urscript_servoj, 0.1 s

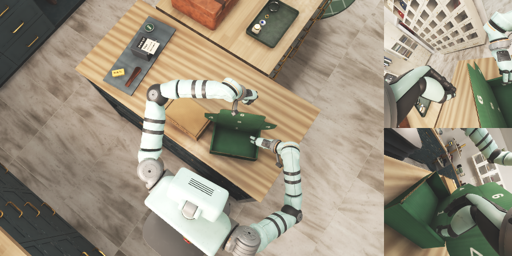R joints 50 35 -24 99 118 -93 -33, 482 -57 115, 23 31 -92, -31 92 23, 34, tips 13 16 105, 18 62 105, 4 63 105. L joints 110 57 -70 92 119 -83 52, 539 70 327, 0 -1 -100, -82 58 -1, 0, tips 12 -33 104, 19 -40 105, 4 -41 104. Torso joints 255. Base. Camera 76 -33 1444, 20 20 -96, 60 -80 -4
servoj([0.8795, 0.6140, -0.4227, 1.7341, 2.0644, -1.6278, -0.5817]) # right
rq_move(148) # right
set_thumb([0.013, 0.016, 0.105]) # right
set_index([0.018, 0.062, 0.105]) # right
set_middle([0.004, 0.063, 0.105]) # right
servoj([1.9193, 0.9953, -1.2201, 1.5997, 2.0692, -1.4399, 0.9036]) # left
rq_move(255) # left
set_thumb([0.012, -0.033, 0.104]) # left
set_index([0.019, -0.040, 0.105]) # left
set_middle([0.004, -0.041, 0.104]) # left
set_torso([0.255])
set_base([0.000, 0.000, 0.0000])

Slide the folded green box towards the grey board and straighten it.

servoj([0.8628, 0.6081, -0.4064, 1.6260, 2.1816, -1.7012, -0.7264]) # right
rq_move(175) # right
set_thumb([0.013, 0.023, 0.104]) # right
set_index([0.018, 0.058, 0.105]) # right
set_middle([0.004, 0.060, 0.105]) # right
rq_move(253) # left
set_thumb([0.013, -0.037, 0.103]) # left
set_index([0.019, -0.041, 0.105]) # left
set_middle([0.004, -0.040, 0.104]) # left
set_base([0.000, 0.000, -0.0001])
